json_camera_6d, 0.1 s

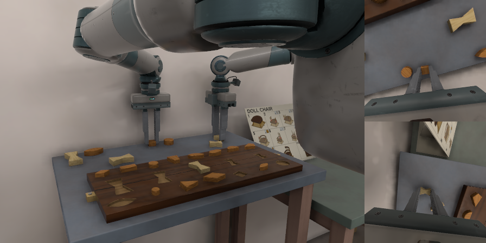R 138 52 1060, 0 97 23, 48 20 -85, 33. L -109 66 999, 0 97 24, -95 7 -31, 25. Base. Camera 318, 0 -97 -23
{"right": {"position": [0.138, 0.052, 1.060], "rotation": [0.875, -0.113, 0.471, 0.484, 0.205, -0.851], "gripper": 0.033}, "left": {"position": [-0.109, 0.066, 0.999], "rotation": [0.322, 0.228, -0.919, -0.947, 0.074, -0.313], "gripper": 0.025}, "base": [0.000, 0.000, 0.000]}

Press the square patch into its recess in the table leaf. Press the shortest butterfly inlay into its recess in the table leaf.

{"right": {"position": [0.139, 0.046, 1.058], "rotation": [0.875, -0.113, 0.471, 0.485, 0.205, -0.850], "gripper": 0.022}, "left": {"position": [-0.109, 0.060, 0.997], "rotation": [0.322, 0.229, -0.919, -0.947, 0.074, -0.313], "gripper": 0.013}, "base": [0.000, 0.000, 0.000]}
